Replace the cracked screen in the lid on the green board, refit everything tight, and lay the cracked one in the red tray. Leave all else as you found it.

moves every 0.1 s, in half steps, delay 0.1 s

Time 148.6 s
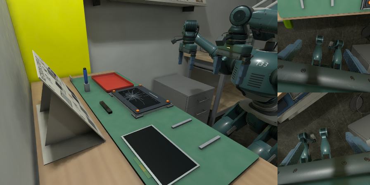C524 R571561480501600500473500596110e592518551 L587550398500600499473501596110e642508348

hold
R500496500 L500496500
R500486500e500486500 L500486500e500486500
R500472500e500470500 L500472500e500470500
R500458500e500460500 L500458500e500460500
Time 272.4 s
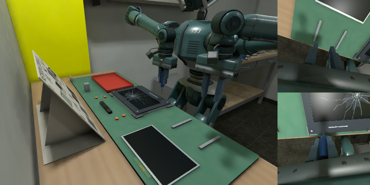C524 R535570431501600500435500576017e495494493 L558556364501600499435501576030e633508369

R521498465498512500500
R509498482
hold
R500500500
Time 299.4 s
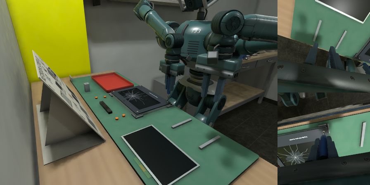C524 R540574423501600500564499424017e507489485 L558556364501600499435501576030e633508369

R500512502500392500500
R500512500500392498500
R500512500502392498500
R500512500500392500500e488522500
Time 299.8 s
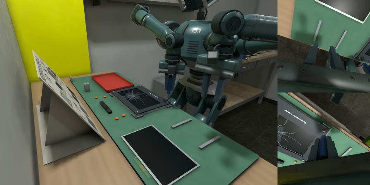C524 R540574423501600500600499492017e503494485 L558556364501600499435501576030e633508369

R500512502500392500500
R500512500500392500500
R500512500502394500500
R500512500502394498500
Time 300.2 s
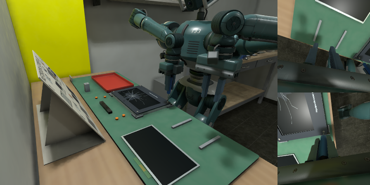C524 R540574423501600499576500565017e501499485 L558556364501600499435501576030e633508369

R500512500500392498500
R500512500500392498500
R500512500500392500500
R500512500500392500500
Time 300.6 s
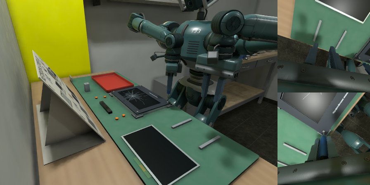C524 R540574423501600500498500600017e498504485 L558555364501600499435501576030e633508369

R500512500502394500500e496518498
R500512500502394500500e496514500
R500512500500392500500
R500512500500392500500
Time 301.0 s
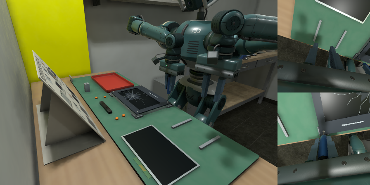C524 R540574423501600500428501569017e497507485 L558555364501600499435501576030e633508369

R500510500502392500500
R500510500502392500500
R500510500502400498500
R500510500500436498500
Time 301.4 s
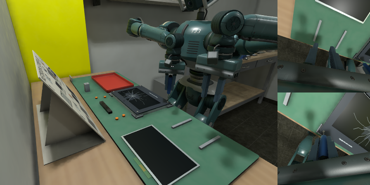C524 R540574423501600500400501507017e497509485 L558556364501600499435501576030e633508369

hold
hold
hold
R500500500
R500490500500506500500
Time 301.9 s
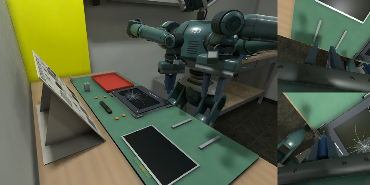C524 R540574423501600500402501480017e496510485 L558555364501600499435501576030e633508369

R500488500500542500500
R500492500500582500500e504482500
R500498500500600498500e504482500
R500500500500604498500
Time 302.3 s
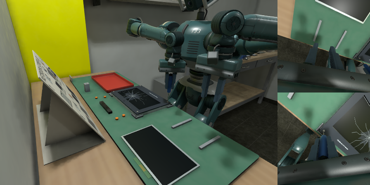C524 R540572423501600500402501521017e497507485 L558555364501600499435501576030e633508369

R500500500500604500500
R500500500500604500500
R500502500500604500500
R500500500500604500500
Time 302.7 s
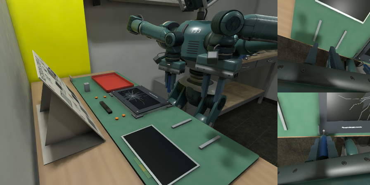C524 R540573423502600500445501584017e498505486 L558556364501600499435501576030e633508369

R500500500500606500500
R500500500500606500500e508476502
R500500500498604500500
R500500500498604500500
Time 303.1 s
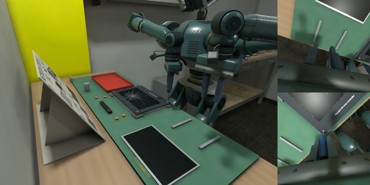C524 R540573423502600500511500599017e499502486 L558556364501600499435501576030e633508369

R500500500500604500500
R500500500500604500500
R500500500500606500500
R500500500500606500500
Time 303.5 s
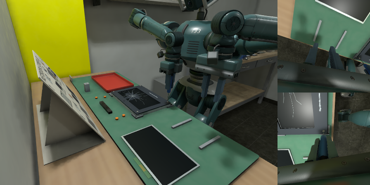C524 R540573423501600500584499555017e501496486 L558556364501600499435501576030e633508369

R500500500500604500500e516472499
R500500500500604500500
R500500500500604500500
R500500500500606500500
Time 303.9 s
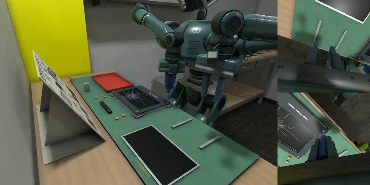C524 R540573423501600500599499489017e504492485 L558555364501600499435501576030e633508369

R498498500500606500500
R500498500500604500500
R500500500500604500500
R500502500500596500500e528472499
